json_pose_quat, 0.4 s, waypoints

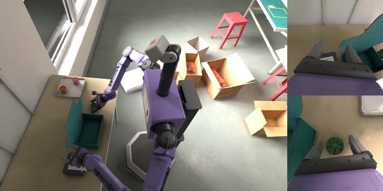R 492 -222 836, 71 4 -71, 6 -100 0, 85. L 585 184 1012, 77 -46 -45, -51 -86 0, 71. Base. Camera 274 530 2061, -13 -55 -82, -99 12 7
{"right": {"position": [0.492, -0.222, 0.836], "rotation": [0.012, -0.923, -0.028, -0.383], "gripper": 0.085}, "left": {"position": [0.585, 0.184, 1.012], "rotation": [0.139, 0.821, -0.225, 0.506], "gripper": 0.071}, "base": [0.000, 0.000, 0.000]}

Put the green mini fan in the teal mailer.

{"right": {"position": [0.491, -0.222, 0.837], "gripper": 0.045}}
